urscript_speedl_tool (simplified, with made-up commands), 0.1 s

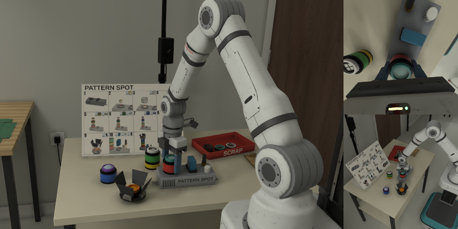R 20 599 1121, 0 100 0, 59 0 -81, 58. Base. Camera 666, 1 34 94, 100 -4 0

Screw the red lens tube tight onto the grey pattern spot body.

speedl(in_tool([0.000, 0.000, 0.000, 0.00, 0.00, 1.96]), a=5)
rq_move(143)
set_base([0.000, 0.000, 0.00])
